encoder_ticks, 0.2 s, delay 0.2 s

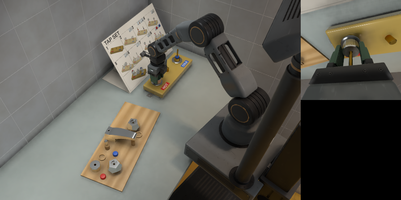R joints 4 45 94 0 41 166, 552 -38 916, 0 0 -100, 17 -99 0, 43. Torso joints 573. Base. Camera -149 724 1938, 46 -47 -76, -71 -70 0
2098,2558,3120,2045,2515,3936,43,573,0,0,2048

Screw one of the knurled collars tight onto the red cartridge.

2097,2559,3119,2046,2514,3937,58,573,0,0,2048
